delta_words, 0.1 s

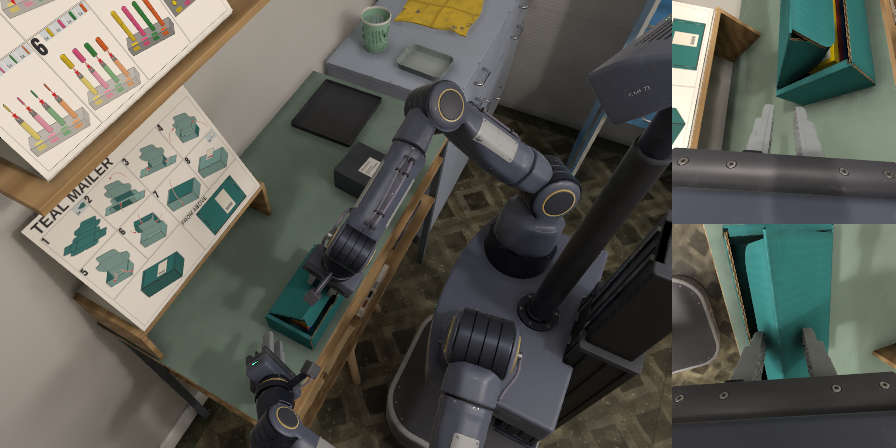R -69 966 495, -29 94 17, -82 -34 47, 38. L -168 979 372, -15 47 87, 52 79 -33, 20. Base. Camera 1928, -3 83 56, 100 4 0

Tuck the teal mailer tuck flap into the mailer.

R left 1 down 1 away 1 tipaway 0 close 7 L right 0
